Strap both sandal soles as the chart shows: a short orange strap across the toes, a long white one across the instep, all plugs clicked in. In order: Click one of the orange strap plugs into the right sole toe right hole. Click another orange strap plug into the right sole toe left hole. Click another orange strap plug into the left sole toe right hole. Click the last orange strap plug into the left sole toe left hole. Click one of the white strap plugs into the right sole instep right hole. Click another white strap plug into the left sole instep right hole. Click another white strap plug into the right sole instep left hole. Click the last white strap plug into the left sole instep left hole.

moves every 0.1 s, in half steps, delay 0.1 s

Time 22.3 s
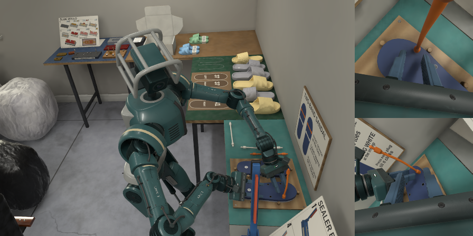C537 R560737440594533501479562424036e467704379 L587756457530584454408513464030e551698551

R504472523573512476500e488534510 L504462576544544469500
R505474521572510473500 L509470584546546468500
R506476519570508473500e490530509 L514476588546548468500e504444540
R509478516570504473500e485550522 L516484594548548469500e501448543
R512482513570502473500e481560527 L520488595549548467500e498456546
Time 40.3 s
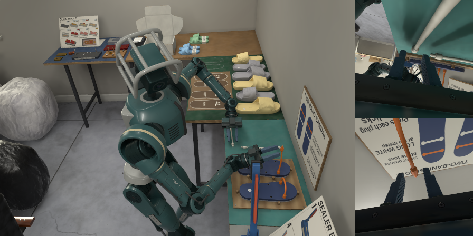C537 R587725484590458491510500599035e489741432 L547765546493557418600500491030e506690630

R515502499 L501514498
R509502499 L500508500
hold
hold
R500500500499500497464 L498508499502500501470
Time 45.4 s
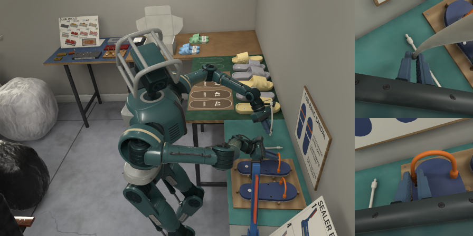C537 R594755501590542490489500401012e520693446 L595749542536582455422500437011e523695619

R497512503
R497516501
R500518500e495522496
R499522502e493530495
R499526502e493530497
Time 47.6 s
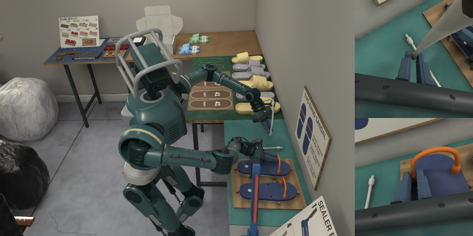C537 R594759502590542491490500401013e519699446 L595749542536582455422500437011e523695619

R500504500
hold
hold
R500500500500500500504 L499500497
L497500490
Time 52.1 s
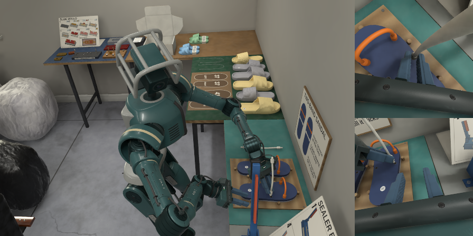C537 R545748436590542491490500401035e473691378 L574757453530580448413502451012e546713554

L504506500
L504508500
L502512501
L500516500
L500520500
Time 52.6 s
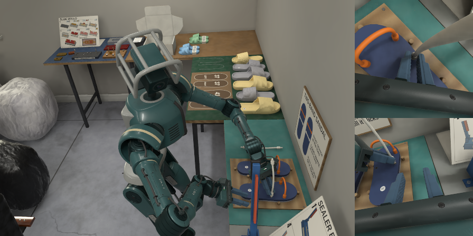C537 R545748436590542491490500401035e473691378 L575759453530580448413501451012e545714554

L500526500
L500528500
L501530503
L501532503504500501500
L501526503
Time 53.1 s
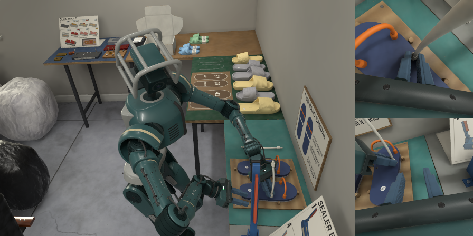C537 R544748436590542491490500401035e473691378 L575762453531579447412502452012e544716554

hold
hold
L501516503
L501508503
L501500503
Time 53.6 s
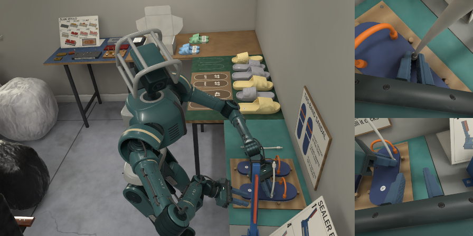C537 R544748436590542491490500401035e473691378 L575762453531579447412502452012e544716554

L501492503
hold
L502494501
hold
hold
hold
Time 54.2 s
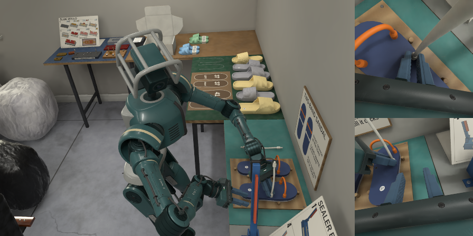C537 R545748436590542491490500401035e473691378 L575761453530580448412501452012e545715554

L502502501501500498507
L502504501
L502506501500500500515
R500500500502500501500
R501496503506500500500 L500502500500500500509
R501486509521500501500
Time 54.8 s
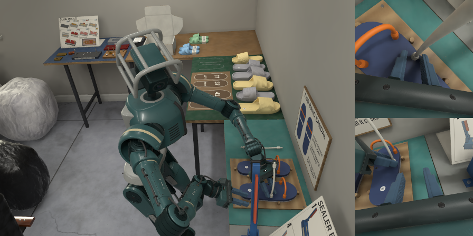C537 R545748436590542491490501401035e473691378 L575762453530580448412502452027e545715554

R503478516539498504500 L497500501
R502470522555498506500 L496490509506506496500e508484507
R504464525566498507500 L498478523512512492500e514470514
R505460527570498507500 L499462542523524483500
R505460526573500506500 L500454562534534477500
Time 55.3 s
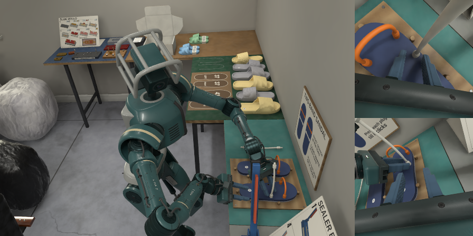C537 R545742441588546509489538408035e464687374 L575760455530581450411506456030e546712555

R504462523573504506500 L505454577541542470500
R503462520574506506500 L513462586544546469500
R504462518575508505500 L520470595546548468500
R504464517573510504500 L525476599546546468500
R505468515574510502500 L528484602545544470500
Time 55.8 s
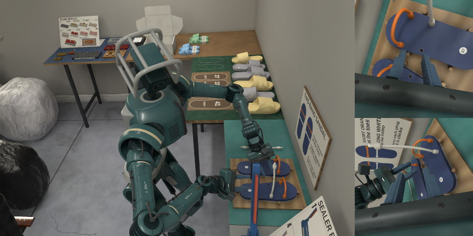C537 R547731448587534536482590459035e452690373 L578748478538588471409541505030e551695569

R506470513573512499500 L532490604545544470500
R507472511573514499500e488544508 L534496602544544469500e491460563
R509472510572514497500e496548511 L537500601544544469500e487464563
R512474509570514494500e502558518 L539506602544544469500e481472563
R512478507571516492500e505564521 L539510600544544469500
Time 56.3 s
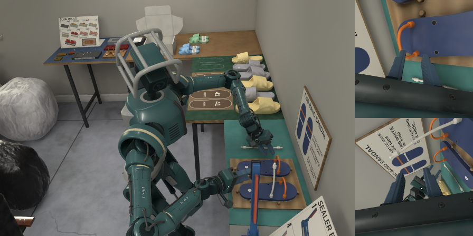C537 R548723451591511540480596519035e449700374 L585746503551585486431550553030e549687583

R515480506570516490500e512566526 L539516596546546468500
R518484503568514489500 L541522590546548468500
R521486501567512487500 L541530579547548466500
R522488500567512487500 L537534567547548466500
R524492498566512484500e527570548 L532538551546546468500
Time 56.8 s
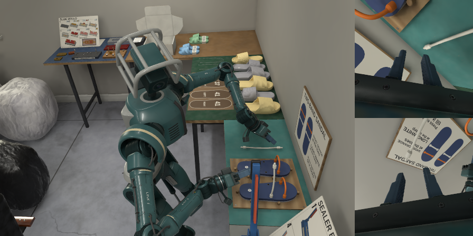C537 R553718452595481525494566574035e452718382 L595751528569572493476532592030e542684599

R527494497564512483500e531566554 L529538536541542470500
R529498496562510483500e532562557 L519530522532532478500
R528500493559508484500e530554556 L510520512520520486500
R521500495545506487500e524538545 L505508504509510493500
R514500497529504492500
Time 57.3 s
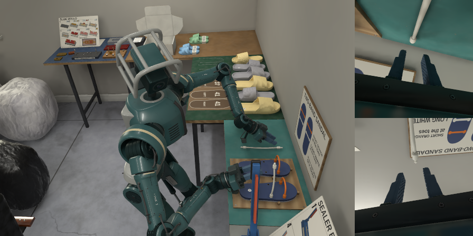C537 R560717451592460498508514599035e460734396 L601759537581558489513501599030e540687602

R507500498512502496500 L500500500
hold
R500500500500500500500
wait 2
R504502501 L503502499
R509504504498500499500 L508504496
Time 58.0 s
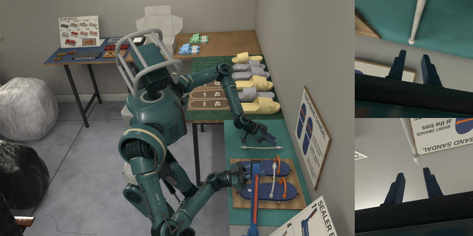C537 R562717451590458491510500599035e462738400 L602760537581557489514500599030e540687602

R519504507496500500500 L511510493500498500500
R525504507494500500500 L512514490
R532504506494500500500 L514520490500498500500
R535504503494500500500 L514524490500496500500
R534502500496500500500 L507526492
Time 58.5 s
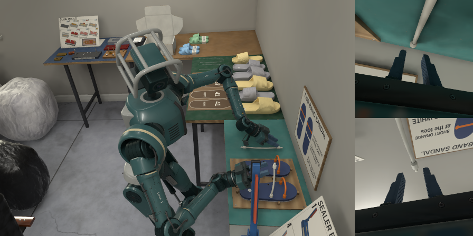C537 R567718453590457493510504599035e466738402 L604763535581557490513500599030e542689599

R530502499497500501500 L503524497
R522500498 L500518500
R514500497 L500514500
hold
R502500501
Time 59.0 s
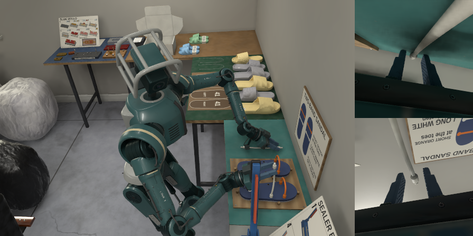C537 R574718452590457494510507599035e470738404 L606768534582557491511499599030e543692596

R502502501500500500464 L500502500499500502469
hold
R500500500
hold
hold
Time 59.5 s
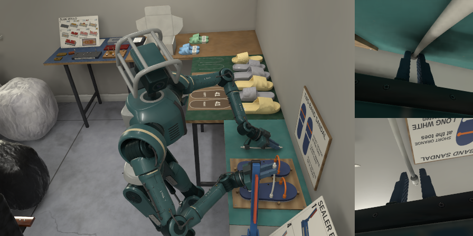C537 R574718452590457494510507599018e470738404 L606768535581558491511500599013e543692596

hold
hold
hold
R502502507489500502500 L499488497494494504500
R503502516477498504500 L496472494486486508500
R505504527461498507500e510482485 L493448491474472514500
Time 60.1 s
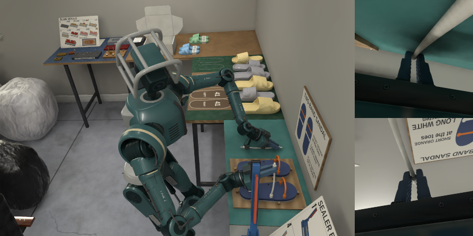C537 R575718453590457496510512599011e470737403 L605767534580559492508503600011e543691596

R508506537445498509500 L487436489464462521500
R509510544436498510500 L480434484459454525500e500472506
R508512546432498511500 L474440479454452526500e502476501
R509516544430496510500 L469448475452450527500e503480499
R508520541429496512500 L466456472453450529500
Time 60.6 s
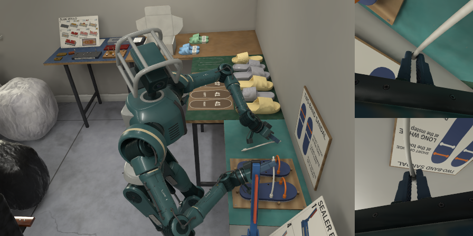C537 R576721464593469518505562579011e474731398 L600751530570571497467536588011e543685598

R507524539430498510500 L464462470453450529500
R506528536428498509500e534454483 L461468468453450527500
R506532530428498509500e541444481 L459476468453450527500
R507532526428498509500e544440484 L459482466451450529500
R504536523428496509500e546440492 L459488466451450529500
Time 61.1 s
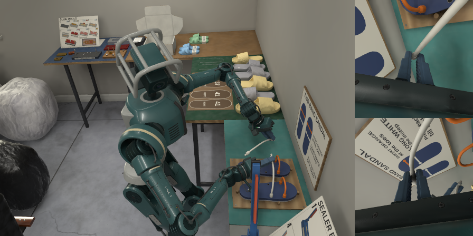C537 R578727472594491532498595531011e481721395 L591743522555583492428551547011e543684597

R504536518428496509500e548436497 L461492468451450529500
R502540511426498509500e550436504 L463500469453450527500
R502540507427498507500e551438513 L466506470453450527500
R501542503427498507500e549440518 L472514472451450529500
R501542496427498507500e548442525 L477518476451452529500
